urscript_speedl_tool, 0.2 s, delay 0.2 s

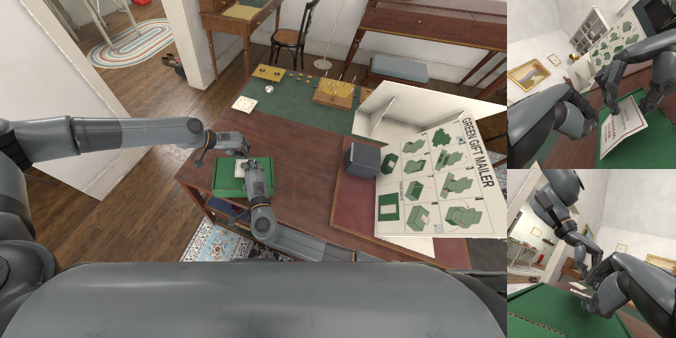R -31 552 329, -29 63 72, 8 -73 67, 22, tips 17 27 123, 25 66 125, 6 66 125, -14 67 121. L -38 543 399, 36 93 10, -90 37 -24, 0, tips 16 -48 120, 24 -53 125, 6 -51 125, -13 -51 121. Base. Head 0 58. Camera 1478, 0 85 53, 100 0 0

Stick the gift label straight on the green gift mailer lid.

speedl(in_tool([-0.003, -0.027, 0.011, 0.00, 0.00, 0.00]), a=5) # right
rq_move(195) # right
set_thumb([0.000, 0.000, 0.000]) # right
set_index([0.000, 0.000, 0.000]) # right
set_middle([0.000, 0.000, 0.000]) # right
set_ring([0.000, 0.000, 0.000]) # right
speedl(in_tool([0.056, 0.050, 0.086, 0.00, 0.00, 0.00]), a=5) # left
rq_move(255) # left
set_thumb([-0.004, 0.034, 0.007]) # left
set_index([0.003, -0.015, 0.007]) # left
set_middle([0.000, -0.013, 0.006]) # left
set_ring([0.000, 0.000, 0.000]) # left
set_base([0.000, 0.000, 0.00])
set_head([0.00, 0.00])
